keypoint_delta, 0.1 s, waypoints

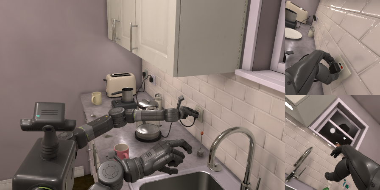R 116 445 664, 80 51 31, 47 -86 19, 60, tips 15 9 124, 24 84 126, 6 84 125, -10 40 66, -22 39 60. L 310 615 1400, 90 36 23, 25 0 -97, 30, tips 16 -23 124, 23 -68 125, 6 -68 125, -10 -43 56, -22 -42 51. Base. Camera 800, 0 33 94, 100 0 0

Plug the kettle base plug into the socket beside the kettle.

R498499499498504498502497501t500500500i500501500m500501500r500501499l500500500 L514497506497501510504501484t502465487i498517494m499519492r500500500l500500500 B500500500
